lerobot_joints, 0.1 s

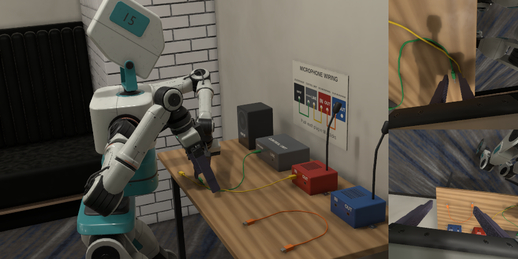R joints 133 107 -84 128 -74 115 -164, 276 -440 1052, 34 6 -94, -17 99 0, 128. L joints 99 15 -113 115 -83 92 17, 310 132 818, -7 42 -91, -99 -17 0, 30. Torso joints 302. Base. Camera 148 -1707 1609, 8 95 -31, 99 -10 -7
{"right_j1.pos": 133.2, "right_j2.pos": 106.9, "right_j3.pos": -84.0, "right_j4.pos": 127.6, "right_j5.pos": -73.8, "right_j6.pos": 114.9, "right_j7.pos": -164.4, "right_grip.pos": 100, "left_j1.pos": 99.1, "left_j2.pos": 14.7, "left_j3.pos": -112.9, "left_j4.pos": 115.5, "left_j5.pos": -83.1, "left_j6.pos": 91.5, "left_j7.pos": 17.5, "left_grip.pos": 24, "t1.pos": 302.1, "forward.pos": 0.0, "left.pos": 0.0, "turn_left.pos": 0.0}

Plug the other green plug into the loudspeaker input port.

{"right_j1.pos": 133.2, "right_j2.pos": 106.9, "right_j3.pos": -84.0, "right_j4.pos": 127.6, "right_j5.pos": -73.8, "right_j6.pos": 114.9, "right_j7.pos": -164.4, "right_grip.pos": 100, "left_j1.pos": 97.7, "left_j2.pos": 15.4, "left_j3.pos": -114.7, "left_j4.pos": 116.0, "left_j5.pos": -85.5, "left_j6.pos": 90.2, "left_j7.pos": 17.6, "left_grip.pos": 17, "t1.pos": 302.2, "forward.pos": 0.1, "left.pos": 0.0, "turn_left.pos": 0.0}
